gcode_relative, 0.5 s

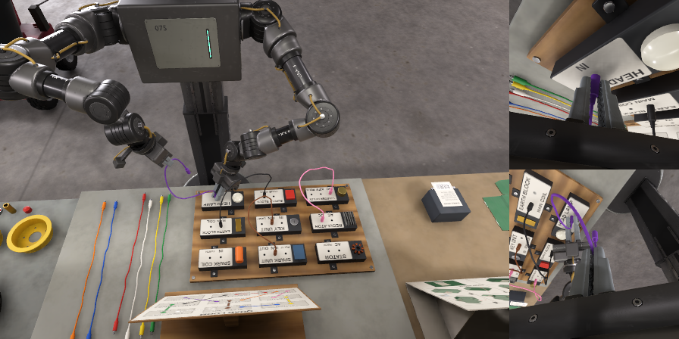R 449 -58 306, -26 26 -93, -70 -71 0, 2. L 425 66 65, 31 -42 -85, 81 58 1, 11. Base. Camera 1060 174 1032, -61 3 -79, 5 100 0

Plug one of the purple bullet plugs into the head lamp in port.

T1 G91 G1 X0.0 Y0.0 Z0.0 A0.0 B0.0 C0.0 S0.4
T2 G91 G1 X-0.1 Y0.1 Z4.7 A-0.3 B0.0 C0.1 S23.6
